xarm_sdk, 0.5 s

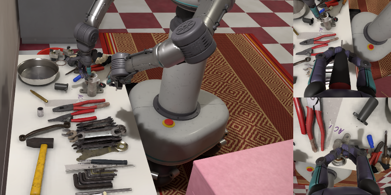R 358 -7 81, -1 -7 -100, 41 -91 6, 0, tips 0 -7 96, 8 5 96, -8 5 96. L 274 163 166, -9 -66 -75, -99 13 0, 8, tips 0 10 95, 8 -6 95, -8 -12 96. Camera 475 1153 838, -24 -78 -58, -97 21 11
right.set_servo_cartesian([358.4, -7.4, 80.8, 176.7, 2.0, 24.0])
right.set_gripper_position(2)
right.move_thumb(0.0, -6.5, 95.6)
right.move_index(7.6, 4.5, 96.1)
right.move_middle(-7.6, 5.4, 96.5)
left.set_servo_cartesian([273.9, 163.0, 165.8, 179.8, -41.7, -97.1])
left.set_gripper_position(80)
left.move_thumb(0.0, 10.4, 95.3)
left.move_index(7.6, -5.7, 94.9)
left.move_middle(-7.6, -11.8, 95.9)

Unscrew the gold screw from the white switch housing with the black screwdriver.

right.set_servo_cartesian([359.0, -7.2, 101.2, 176.7, 2.0, 24.0])
right.set_gripper_position(0)
right.move_thumb(0.0, -3.0, 96.1)
right.move_index(7.6, 1.5, 96.6)
right.move_middle(-7.6, 1.8, 96.9)
left.set_servo_cartesian([274.0, 163.0, 166.1, 179.8, -41.7, -97.1])
left.set_gripper_position(0)
left.move_thumb(0.0, -1.6, 89.3)
left.move_index(7.6, -2.2, 93.5)
left.move_middle(-7.6, 4.2, 88.9)
